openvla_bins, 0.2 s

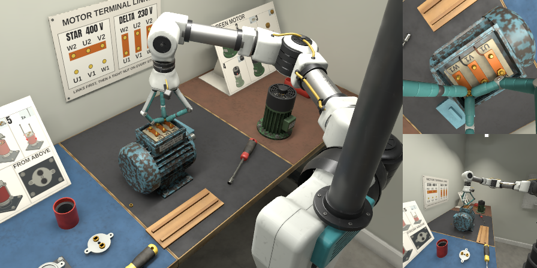R -112 -27 1197, -5 76 65, -94 -26 22, 6, tips 0 -11 168, 8 5 169, -8 4 168. Base. Camera 947, 5 -76 -65

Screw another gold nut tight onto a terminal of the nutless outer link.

128 128 128 128 128 128 0 128 132 125 124 125 124 133 125 124 128 128 128
